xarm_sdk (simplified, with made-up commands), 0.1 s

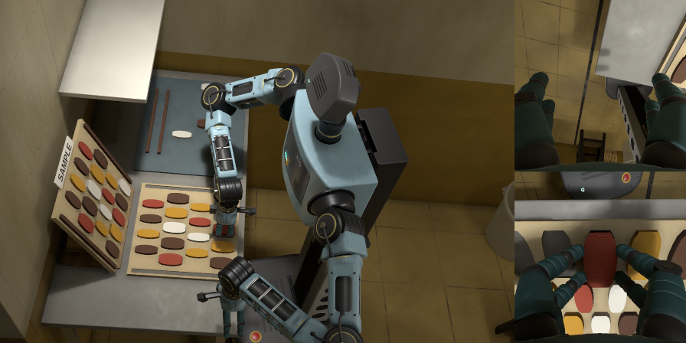R 273 -54 42, 0 0 -100, 21 98 0, 33, tips 19 -24 131, 19 25 131, -19 24 131, -19 -24 131. L 322 272 171, 0 0 -100, 0 -100 0, 112, tips 19 66 131, 19 -66 131, -19 -66 131, -19 66 131. Base. Camera 524 830 1628, -20 -55 -81, -97 20 11
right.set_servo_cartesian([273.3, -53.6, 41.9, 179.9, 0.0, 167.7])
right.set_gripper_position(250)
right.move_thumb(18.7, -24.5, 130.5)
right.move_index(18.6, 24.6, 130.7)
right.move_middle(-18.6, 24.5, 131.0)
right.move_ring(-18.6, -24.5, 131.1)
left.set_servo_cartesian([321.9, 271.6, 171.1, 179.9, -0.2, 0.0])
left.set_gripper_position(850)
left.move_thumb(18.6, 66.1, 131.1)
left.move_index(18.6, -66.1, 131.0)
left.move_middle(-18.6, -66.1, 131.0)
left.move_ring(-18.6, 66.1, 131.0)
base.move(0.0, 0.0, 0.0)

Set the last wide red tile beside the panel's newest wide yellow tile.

right.set_servo_cartesian([273.3, -53.4, 39.5, 179.9, 0.0, 167.9])
right.set_gripper_position(136)
right.move_thumb(18.6, -19.2, 129.3)
right.move_index(18.6, 15.8, 128.7)
right.move_middle(-18.6, 14.6, 128.5)
right.move_ring(-18.6, -14.5, 128.6)
left.set_servo_cartesian([321.9, 271.7, 171.1, 180.0, -0.2, 0.1])
base.move(-0.1, -0.2, 0.0)
